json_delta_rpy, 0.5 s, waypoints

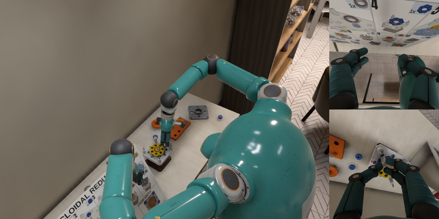R 387 8 133, 0 15 -99, -50 85 13, 2, tips 0 -11 146, 12 11 147, -12 5 146. L 313 322 219, -1 0 -100, 0 -100 0, 73, tips 0 46 146, 12 -44 147, -12 -45 147. Base. Camera -83 642 1082, 43 -59 -69, -82 -58 -2

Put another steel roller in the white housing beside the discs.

{"right": {"position": {"x": 0.0, "y": 0.0, "z": -10.0}, "grip": 0.00, "thumb": {"thumb_x": 0.0, "thumb_y": 4.0, "thumb_z": -1.5}, "index": {"index_x": 0.0, "index_y": -6.0, "index_z": -2.3}, "middle": {"middle_x": 0.0, "middle_y": 0.8, "middle_z": 1.0}}, "left": {"position": {"x": 0.9, "y": -0.3, "z": 0.8}, "grip": 0.57, "thumb": {"thumb_x": 0.0, "thumb_y": -0.3, "thumb_z": 0.0}, "index": {"index_x": 0.0, "index_y": -0.3, "index_z": 0.0}, "middle": {"middle_x": 0.0, "middle_y": 0.1, "middle_z": 0.1}}, "base": {"forward": -0.1, "left": 0.2, "turn_left": 0.0}}
